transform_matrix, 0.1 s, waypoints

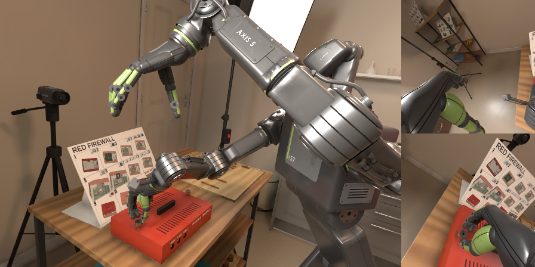R 579 -64 113, 0 0 -100, 59 -80 0, 20, tips 15 29 125, 23 65 126, 6 64 126, -10 40 65, -22 39 59. L 578 122 478, 0 0 -100, -100 0 0, 96, tips 15 12 123, 21 -106 124, 4 -106 125, -13 -107 122, -28 -104 102. Base. Camera 599 616 568, -25 -93 -25, -97 23 11
right matrix: 0.804 0.594 -0.002 0.579 0.594 -0.804 0.003 -0.064 0.001 -0.003 -1.000 0.113; gripper: 0.020; thumb: 0.015 0.029 0.125; index: 0.023 0.065 0.126; middle: 0.006 0.064 0.126; ring: -0.010 0.040 0.065; little: -0.022 0.039 0.059
left matrix: 0.001 -1.000 -0.002 0.578 -1.000 -0.001 0.001 0.122 -0.001 0.002 -1.000 0.478; gripper: 0.096; thumb: 0.015 0.012 0.123; index: 0.021 -0.106 0.124; middle: 0.004 -0.106 0.125; ring: -0.013 -0.107 0.122; little: -0.028 -0.104 0.102
base: 0.000 0.000 0.000

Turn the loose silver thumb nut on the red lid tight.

right matrix: 0.680 0.734 -0.003 0.579 0.734 -0.680 0.001 -0.064 -0.001 -0.003 -1.000 0.111; gripper: 0.009; thumb: 0.015 0.035 0.125; index: 0.023 0.058 0.126; middle: 0.006 0.058 0.126; little: -0.021 0.039 0.059
left matrix: 0.001 -1.000 -0.001 0.578 -1.000 -0.001 0.001 0.123 -0.001 0.001 -1.000 0.478
